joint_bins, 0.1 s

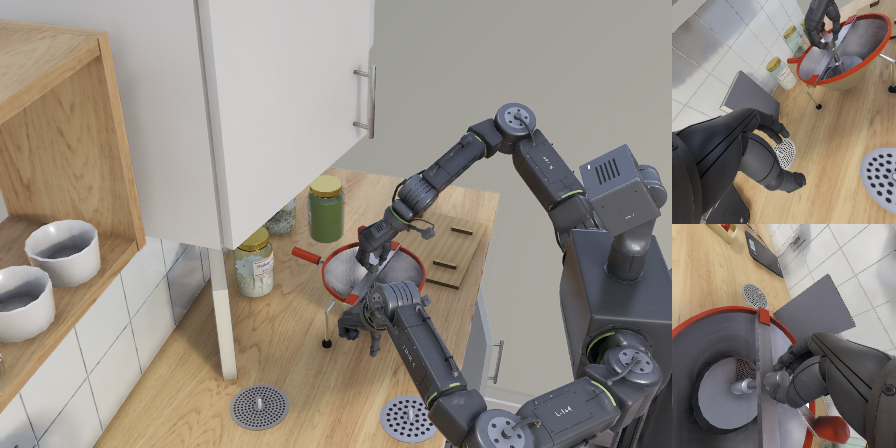R joints -44 129 44 114 85 -43 31, 534 -209 193, 8 -15 -98, 87 50 -1, 15, tips 12 22 104, 20 50 105, 4 49 105, -9 36 47, -18 35 43. L joints 97 45 -79 104 89 -68 16, 533 98 242, 1 0 -100, -71 71 0, 50, tips 13 -8 105, 20 -70 105, 5 -71 105, -9 -34 56, -18 -33 50. Torso joints 866. Base. Camera 458 1158 1268, 10 -81 -58, -99 -12 0

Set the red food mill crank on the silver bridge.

126 126 129 126 134 130 125 0 128 128 128 128 128 128 128 128 128 128 128 128 128 128 128 128 128 128 128 128 128 128 158 128 128 128 128 128 128 128 128 128 128 128 128 128 128 128 128 128 128 128
